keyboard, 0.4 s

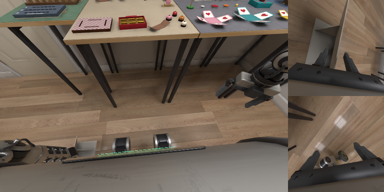R 396 369 217, 0 100 0, 87 0 -50, 110. L -488 781 -90, -41 79 -46, -87 -50 -7, 50. Base. Head -5 58. Camera 1033, 0 85 53, 100 0 0

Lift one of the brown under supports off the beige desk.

L> d24 r52 w18 i1 q1
